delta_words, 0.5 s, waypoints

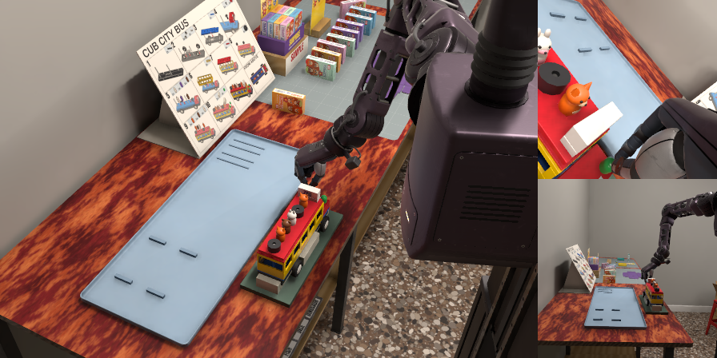R 89 887 993, 0 100 0, -98 0 21, 0, tips 13 35 104, 14 43 105, 5 37 60, -8 34 54, -18 33 49. Base. Camera 987, 0 66 75, 100 0 0

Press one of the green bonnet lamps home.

R left 1 down 3 near 2 tipaway 0t501504499i501495498m500500497r500501497l501500498
